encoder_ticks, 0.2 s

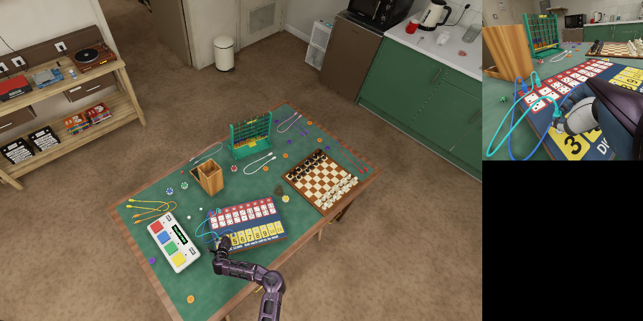R joints 81 68 -100 93 23 -70 156, 573 -467 79, 71 -7 -70, -5 -100 6, 1, tips 13 30 105, 13 50 106, 6 38 54, -8 35 48, -18 35 44. Torso joints 541. Base. Camera 147 -167 1472, 39 -44 -81, -74 -67 0
2969,2823,911,3106,2313,1256,3820,1,13,30,105,13,50,106,6,38,54,-8,35,48,-18,35,44,541,0,0,2048

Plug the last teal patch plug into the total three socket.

2964,2815,908,3101,2305,1245,3822,0,14,38,102,14,42,104,6,38,54,-8,35,48,-18,35,44,540,0,0,2048
